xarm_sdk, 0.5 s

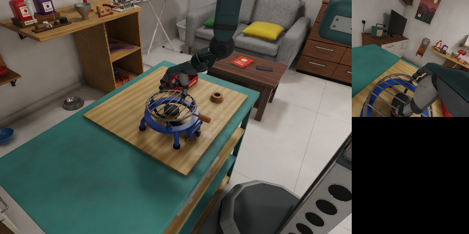R 471 315 165, -1 34 -94, 98 20 7, 50, tips 14 3 125, 15 91 126, 6 44 67. Camera 9 757 605, 54 -54 -65, -70 -71 2
arm.set_servo_cartesian([471.0, 314.7, 165.5, 175.9, -19.6, 103.1])
arm.set_gripper_position(440)
arm.move_thumb(14.5, 2.8, 124.6)
arm.move_index(14.7, 91.4, 125.6)
arm.move_middle(6.4, 43.7, 67.2)

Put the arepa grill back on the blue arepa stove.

arm.set_servo_cartesian([438.6, 290.7, 222.6, 163.2, -9.6, 118.0])
arm.set_gripper_position(634)
arm.move_thumb(15.5, -12.0, 123.5)
arm.move_index(15.7, 105.4, 123.5)
arm.move_middle(6.4, 43.7, 73.2)
